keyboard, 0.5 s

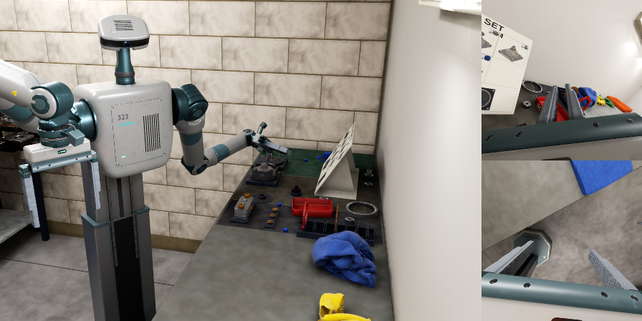R -394 465 933, 0 100 0, -75 0 -66, 128. L 215 667 1958, 68 3 -73, -57 -60 -56, 17. Base. Camera 880, 0 34 94, 100 -1 0

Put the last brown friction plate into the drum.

R> d1 L> d59 r16 s102 i11 e17 l7
